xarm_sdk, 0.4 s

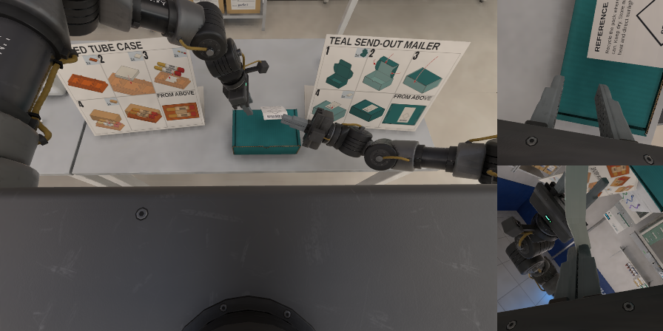R 446 -112 964, 32 94 7, -42 21 -88, 0. L 533 -5 909, 3 -31 -95, -100 -1 -3, 36. Base. Camera 105 -1 1490, 35 0 -94, -1 -100 0
right.set_servo_cartesian([445.7, -112.2, 963.8, -85.2, 27.5, -16.5])
right.set_gripper_position(0)
left.set_servo_cartesian([533.1, -5.3, 909.2, -178.0, -18.0, -90.1])
left.set_gripper_position(279)
base.move(0.0, 0.0, 0.0)

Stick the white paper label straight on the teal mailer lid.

right.set_servo_cartesian([445.6, -112.1, 964.1, -85.2, 27.5, -16.5])
right.set_gripper_position(1)
left.set_servo_cartesian([532.9, -5.4, 909.0, -178.0, -18.0, -90.0])
left.set_gripper_position(244)
base.move(-0.2, 0.0, 0.0)
